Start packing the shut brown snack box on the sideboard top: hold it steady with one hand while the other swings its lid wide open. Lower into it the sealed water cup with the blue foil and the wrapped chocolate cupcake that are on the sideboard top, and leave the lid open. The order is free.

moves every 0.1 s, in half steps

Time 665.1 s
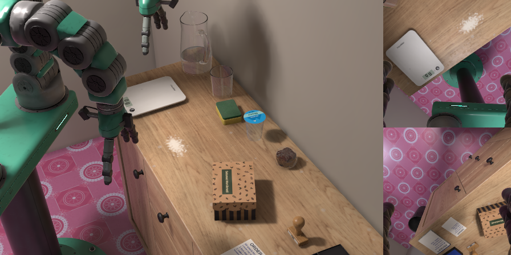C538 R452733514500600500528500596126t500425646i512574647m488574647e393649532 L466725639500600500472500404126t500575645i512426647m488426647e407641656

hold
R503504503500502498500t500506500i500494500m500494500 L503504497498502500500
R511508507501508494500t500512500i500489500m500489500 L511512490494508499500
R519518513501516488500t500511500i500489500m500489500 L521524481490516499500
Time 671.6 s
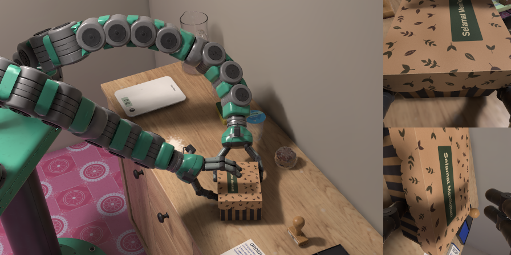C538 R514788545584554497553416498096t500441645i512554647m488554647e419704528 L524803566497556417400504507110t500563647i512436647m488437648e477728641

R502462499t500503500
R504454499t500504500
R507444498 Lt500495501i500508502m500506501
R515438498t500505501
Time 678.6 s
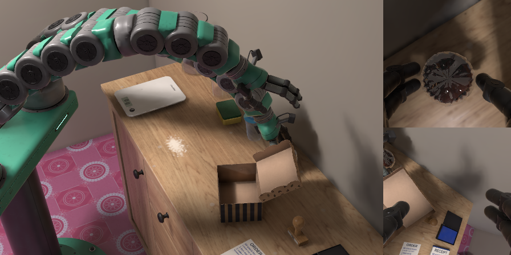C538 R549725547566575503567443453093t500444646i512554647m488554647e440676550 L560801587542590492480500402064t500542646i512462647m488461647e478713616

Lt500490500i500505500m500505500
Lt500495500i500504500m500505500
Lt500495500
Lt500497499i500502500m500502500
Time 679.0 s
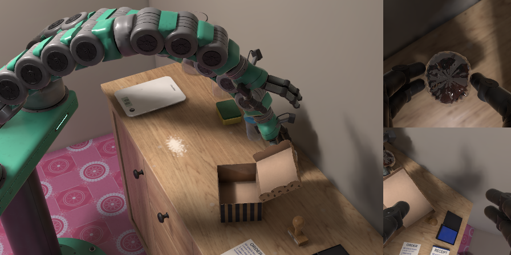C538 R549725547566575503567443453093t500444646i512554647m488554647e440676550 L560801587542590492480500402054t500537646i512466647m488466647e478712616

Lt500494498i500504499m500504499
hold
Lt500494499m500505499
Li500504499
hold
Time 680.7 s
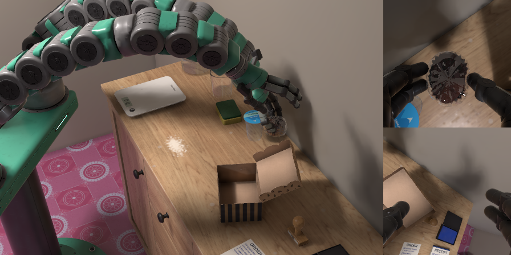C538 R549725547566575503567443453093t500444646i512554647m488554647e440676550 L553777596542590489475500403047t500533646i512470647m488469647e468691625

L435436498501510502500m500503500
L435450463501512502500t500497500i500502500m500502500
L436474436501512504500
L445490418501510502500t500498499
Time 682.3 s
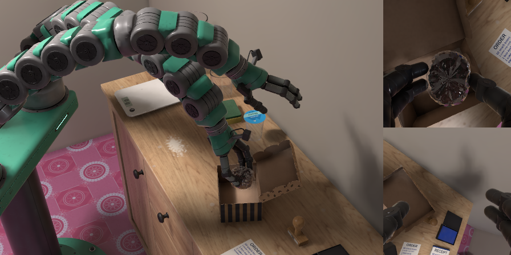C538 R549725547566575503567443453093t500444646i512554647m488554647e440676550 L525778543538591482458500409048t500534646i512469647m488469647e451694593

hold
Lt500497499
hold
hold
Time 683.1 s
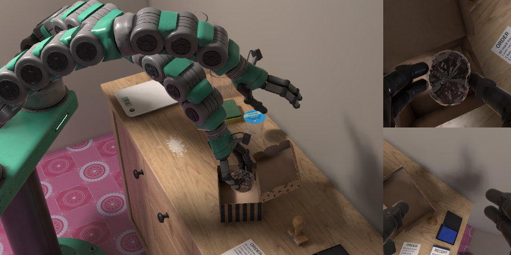C538 R549725547566575503567443453093t500444646i512554647m488554647e440676550 L525782543538591482458500409047t500533646i512470647m488469647e452695592

L500550498t500495499i500504499m500504499
L500554498t500496499i500503499m500503499
L500554500
L498550501t500497500i500502500m500502500
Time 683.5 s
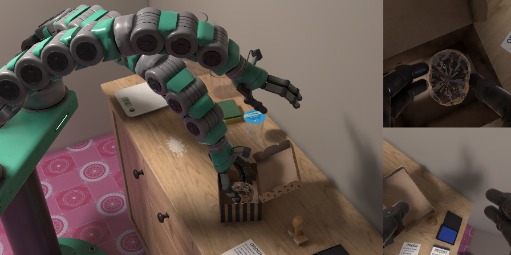C538 R549725547566575503567443453093t500444646i512554647m488554647e440676550 L525792543538591482458500409047t500533646i512470647m488469646e453702591

L500542502
L500532500i500503500m500503500
L500524500
Lt500499500i500500499m500500499
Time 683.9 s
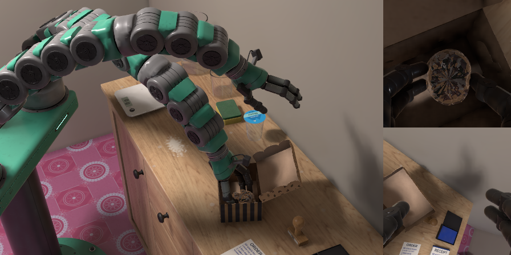C538 R549725547566575503567443453093t500444646i512554647m488554647e440676550 L525800543538591482458500409048t500534646i512469647m488469647e455706590

L498504501t500504500i500494500m500494500
Lt500508500i500490500m500490500
Lt500507499i500491500m500491500
Lt500506499i500493499m500493499
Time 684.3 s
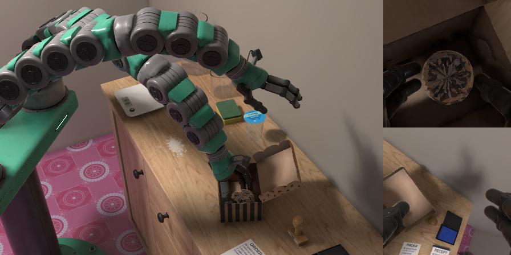C538 R549725547566575503567443453093t500444646i512554647m488554647e440676550 L525800543538591482458500409066t500542646i512459647m488459647e455706590

Lt500503499m500497499
Lt500501500i500499500m500499500
Lt500499500m500501500
hold
Li500501500
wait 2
L500486500
L500468500
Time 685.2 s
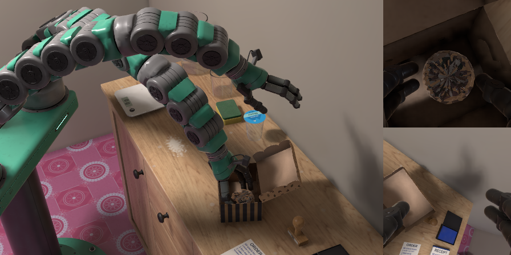C538 R549725547566575503567443453093t500444646i512554647m488554647e440676550 L525799543539591482458500409069t500544645i512458647m488458646e454705590

L500452498
R500502502 L500444500t500503500i500497500m500497500
R499508512503500503500 L497436505t500508500i500492500m500492500
R497518526505500505500 L492438516t500510500i500489500m500489500
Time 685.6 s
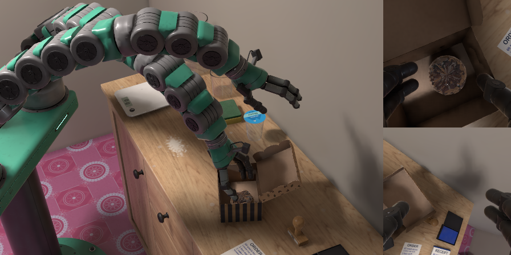C538 R549726548565576504568444452093t500444646i512554647m488554647e440677550 L524787543539590482458500409074t500546645i512455647m488455646e452698592

R492534546508500510500 L476458539i500492500
R488546563511498513500 L461482562
R487554575513498516500 L451492580
R486558579514500516500 L444496589e463446557
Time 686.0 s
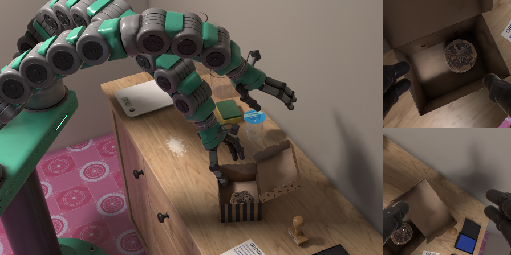C538 R546735561559580510572454449093t500444646i512554647m488554647e442679555 L517782556539590481458500409089t500553645i512448647m488447646e444687599

R487562583514500516500 L441500592
R487562581514500518500 L439502592
R485560581514500518500 L441498594
R485558581514500518500 L441502594
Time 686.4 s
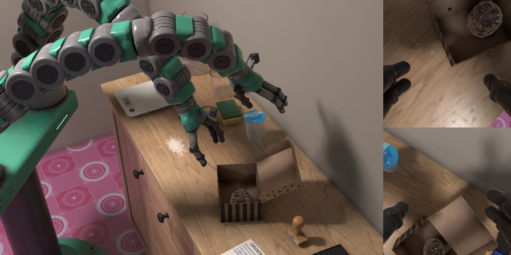C538 R543748579548586518577469445093t500444646i512554647m488554647e447685562 L504781575540590481458499409089t500554645i512448647m488447646e435677613

R485556583512498518500 L440502596
R487560581512498518500 L443500595
R487560581514500518500 L444500589
R488560579514500518500 L451500580
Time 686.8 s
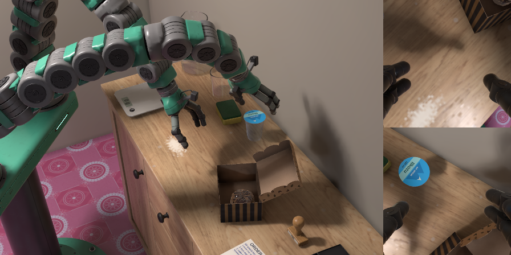C538 R540761597536589527581485443093t500444646i512554647m488554647e452694569 L491781595540590481458500409089t500554645i512448647m488447646e427671628

R487556575513500516500 L461500564
R489552567511500515500 L475500543
R493538552508500510500 L486500521
R495524534505500505500
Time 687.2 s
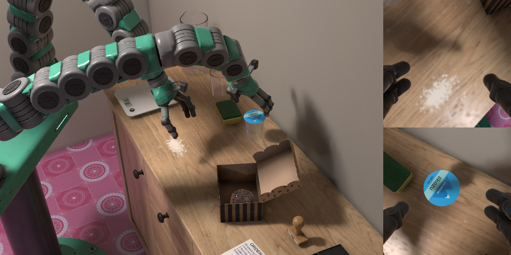C538 R537771611526591533582498442093t500444646i512554647m488554647e457703574 L484781605539590482458500409089t500554645i512448647m488447646e423668635

R496512517503500505500
hold
R500502500
hold
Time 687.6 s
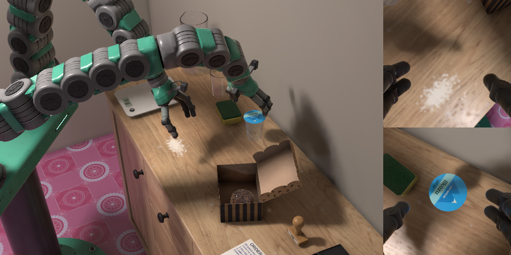C538 R537773614524591534582500442093t500444646i512554647m488554647e458705575 L484781605539591482458500409089t500554645i512448647m488447646e423668635

hold
hold
R503514503
R507530506t500503500i500498500m500498500
R508540510t500505500i500496500m500496500
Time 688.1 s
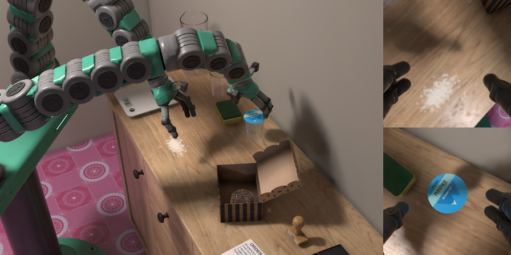C538 R537776614524591534582500442092t500445646i512554647m488554647e459707575 L484781605539591482458500409089t500554645i512448647m488447646e423668635

R510544511
R512542511i500496500m500496500
R510538511t500502500i500496500m500496500
R508534510
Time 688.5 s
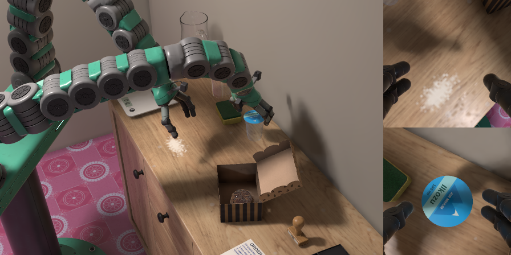C538 R539785617524591534582501442083t500449646i512550647m488550647e462714577 L484781605539591482458500409089t500554645i512448647m488447646e423668635

R506528508t500499500i500499500m500499500
R505518503t500503500i500497500m500497500
R502506500t500499500i500500499m500500499
Rt500503500i500497500m500497500
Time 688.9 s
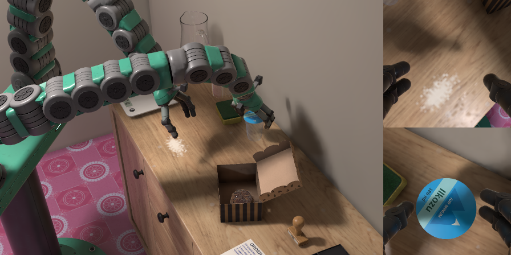C538 R540790618524591534582500442079t500451646i512547647m488547647e463717578 L484782605538591482458500409089t500554645i512448647m488447646e423668635

Rt500501500
Rt500507500i500493500m500493500
Rt500511500i500488500m500488500
Rt500510500i500488500m500488500
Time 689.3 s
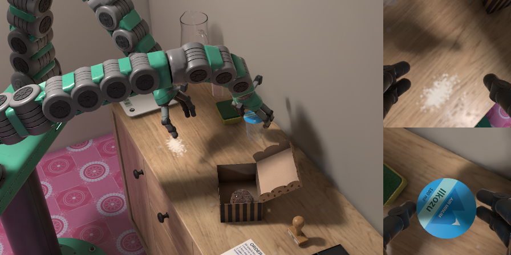C538 R540789618524591534582500442072t500454646i512543647m488543647e463717578 L484781605538591482458500409089t500554645i512448647m488447646e423668635

Rt500509500i500494500m500490500
Rt500499500i500501500m500495500
Rt500502500i500498500m500499500
Rt500505499i500494499m500498499
Rt500508499i500493499m500497499
Ri500493499m500496499
Rt500507499m500495499
Ri500493499
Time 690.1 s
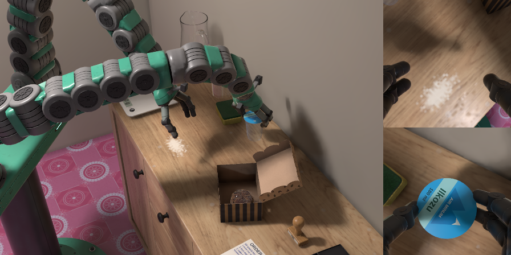C538 R540789618524591534582500442058t500461646i512537647m488534646e463717578 L484781605538591482458500409089t500554645i512448647m488447646e423668635

hold
R500496500
R500482500
R500464500
R500448494
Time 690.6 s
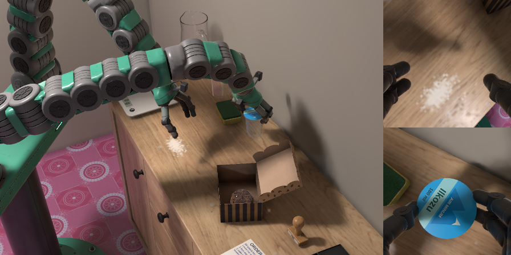C538 R540784618524591534582500442057t500461646i512537647m488534646e462715578 L484782605538591482458500409089t500554645i512448647m488447646e423668635

R496436484
R488426468
R482420450
R480420431
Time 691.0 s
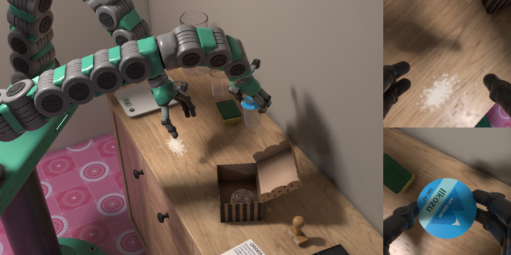C538 R537768609525591534582500442057t500461646i512537647m488534646e459705573 L484782605538591482458500409089t500554645i512448647m488447646e423668635

R477424420500500500500
R475438411
R470450406
R469470397
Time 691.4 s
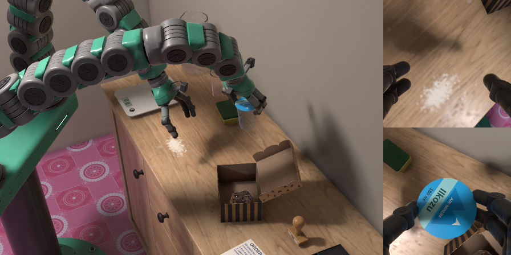C538 R532757590525590535582500442057t500461646i512537647m488534646e452691562 L484782605538591482458500409089t500554645i512448647m488447646e423668635

R469480395
R467502395
R469520401
R472538408
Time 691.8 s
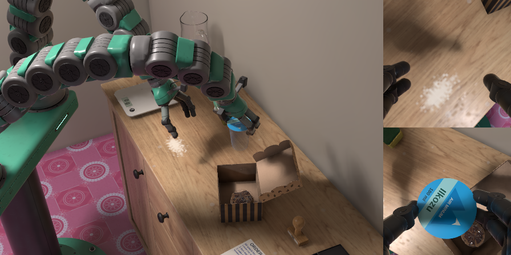C538 R526758570525590535582500442057t500461646i512537647m488534646e446685549 L484781605538591482458500409089t500554645i512448647m488447646e423668635

R478548424
R483546446500498502500
R489532464
R494514482
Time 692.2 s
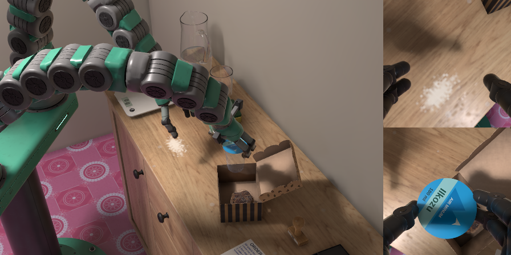C538 R522767557524590535582500443057t500461646i512537647m488534646e444687541 L484782605538591482458500409089t500554645i512448647m488447646e423668635

hold
hold
hold
R501512502
R501528502500502500500
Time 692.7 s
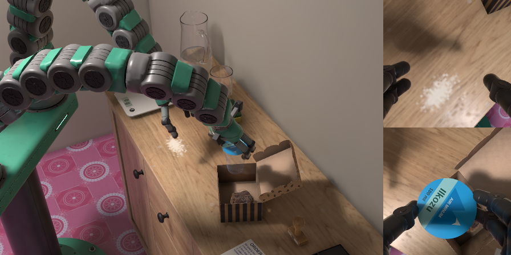C538 R522767557524591535582500443057t500461646i512537647m488534646e445688540 L484781605538591482458500409089t500554645i512448647m488447646e423668635

R500542502
R500550500
R500554500
R500552500
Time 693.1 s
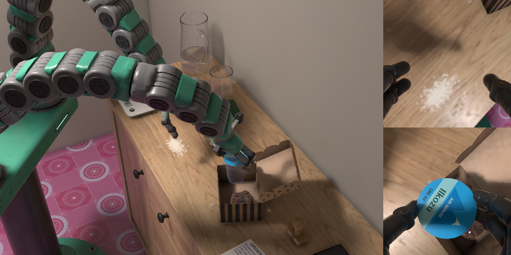C538 R522779557524591535582501442057t500461646i512537647m488534646e447693540 L484782605538591482458500409089t500554645i512448647m488447646e423668635

R500544502
R500536500
R500528500
R500522500t500505500i500495500m500497500
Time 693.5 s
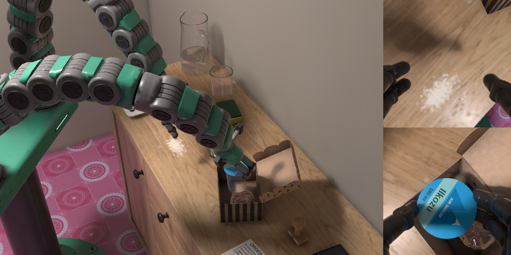C538 R522787558524590535582500442057t500461646i512537647m488534646e448697540 L484781605538591482458500409089t500554645i512448647m488447646e423668635

R498512500t500502500i500498500m500499500
R498504500t500499500i500501500m500501500
Rt500499500i500501500m500501500
Rt500498500i500502500m500502500
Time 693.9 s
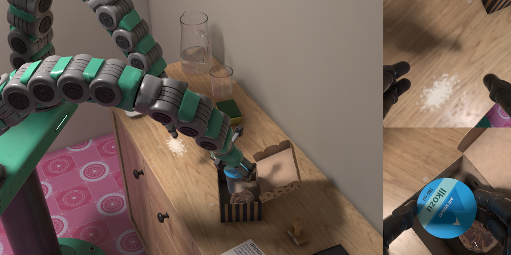C538 R522789558525590535582500442060t500459646i512538647m488535646e448698540 L484781605538591482458500409089t500554645i512448647m488447646e423668635

Rt500498500i500502500m500503500
Rt500494500i500506500m500507500
Rt500493500i500507500m500510500
Rt500496500
